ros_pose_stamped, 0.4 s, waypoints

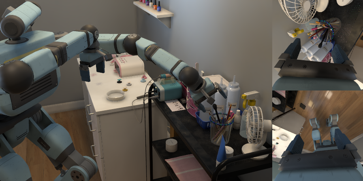R 429 58 339, 0 0 -100, 0 -100 0, 94. L 894 243 224, 45 48 -75, -71 -32 -63, 94. Camera 1199 -919 840, -45 78 -43, 87 48 -4
right_pose: {position: {x: 0.4286, y: 0.0581, z: 0.3387}, orientation: {x: -1.000, y: 0.000, z: 0.000, w: 0.000}}
right_gripper: {position: 0.0940}
left_pose: {position: {x: 0.8944, y: 0.2431, z: 0.2237}, orientation: {x: -0.809, y: 0.472, z: -0.078, w: 0.342}}
left_gripper: {position: 0.0936}

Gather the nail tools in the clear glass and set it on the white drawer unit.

right_pose: {position: {x: 0.4288, y: 0.0582, z: 0.3386}, orientation: {x: -1.000, y: 0.000, z: 0.000, w: 0.000}}
left_pose: {position: {x: 0.8804, y: 0.2303, z: 0.2050}, orientation: {x: -0.676, y: 0.569, z: 0.016, w: 0.468}}
